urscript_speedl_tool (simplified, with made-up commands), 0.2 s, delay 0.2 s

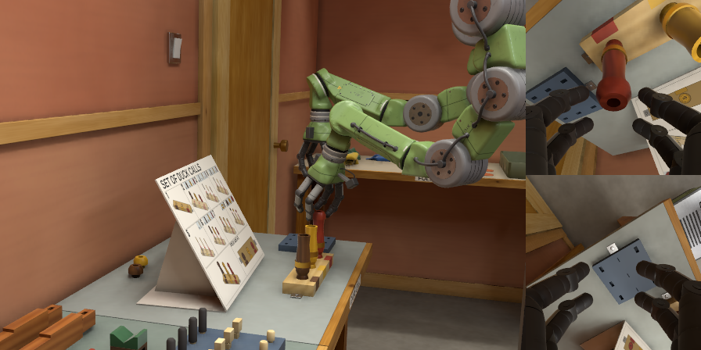R 166 282 1864, 0 100 0, 70 0 -71, 46, tips 18 -31 147, 18 31 147, -18 31 146, -18 -31 147. L 138 337 1606, -25 93 28, -75 0 -66, 49, tips 18 32 146, 18 -32 146, -18 -29 146, -18 29 146. Base. Camera 1301, 0 15 99, 100 -3 0

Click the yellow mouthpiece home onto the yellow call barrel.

right: speedl(in_tool([0.000, 0.000, 0.000, 0.00, 0.00, 0.00]), a=5)
right: rq_move(161)
right: set_thumb([0.000, 0.000, 0.000])
right: set_index([0.000, 0.000, 0.000])
right: set_middle([0.000, 0.000, 0.000])
right: set_ring([0.000, 0.000, 0.000])
left: speedl(in_tool([-0.007, 0.001, -0.015, 0.00, 0.00, 0.00]), a=5)
left: rq_move(156)
left: set_thumb([0.000, 0.000, 0.000])
left: set_index([0.000, 0.000, 0.000])
left: set_middle([0.000, 0.000, 0.000])
left: set_ring([0.000, 0.000, 0.000])
set_base([0.000, 0.000, 0.00])
